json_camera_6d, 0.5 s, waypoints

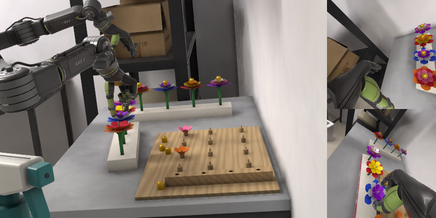R -130 2 1464, 8 98 20, 48 -22 85, 34, tips 15 13 125, 15 79 125, 7 44 73, -10 40 65, -22 39 59. L -159 -206 1933, 10 97 24, -80 22 -56, 96, tips 15 12 123, 21 -106 124, 4 -106 125, -13 -107 122, -28 -104 102. Base. Camera 482, -10 -97 -24
{"right": {"position": [-0.130, 0.002, 1.464], "rotation": [-0.875, -0.029, 0.484, 0.478, -0.216, 0.851], "gripper": 0.034, "thumb": [0.015, 0.013, 0.125], "index": [0.015, 0.079, 0.125], "middle": [0.007, 0.044, 0.073], "ring": [-0.010, 0.040, 0.065], "little": [-0.022, 0.039, 0.059]}, "left": {"position": [-0.159, -0.206, 1.933], "rotation": [0.594, 0.137, -0.793, -0.799, 0.219, -0.561], "gripper": 0.096, "thumb": [0.015, 0.012, 0.123], "index": [0.021, -0.106, 0.124], "middle": [0.004, -0.106, 0.125], "ring": [-0.013, -0.107, 0.122], "little": [-0.028, -0.104, 0.102]}, "base": [0.000, 0.000, 0.000]}

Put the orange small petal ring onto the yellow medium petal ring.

{"right": {"position": [-0.130, -0.009, 1.461], "rotation": [-0.875, -0.029, 0.484, 0.478, -0.216, 0.851], "gripper": 0.034, "thumb": [0.015, 0.013, 0.125], "index": [0.015, 0.080, 0.125], "middle": [0.006, 0.044, 0.075], "ring": [-0.010, 0.040, 0.065], "little": [-0.021, 0.039, 0.060]}, "left": {"position": [-0.159, -0.206, 1.933], "rotation": [0.594, 0.136, -0.793, -0.799, 0.219, -0.561], "gripper": 0.096, "thumb": [0.015, 0.012, 0.123], "index": [0.021, -0.106, 0.124], "middle": [0.004, -0.106, 0.125], "ring": [-0.013, -0.107, 0.122], "little": [-0.028, -0.104, 0.102]}, "base": [0.000, 0.000, 0.000]}
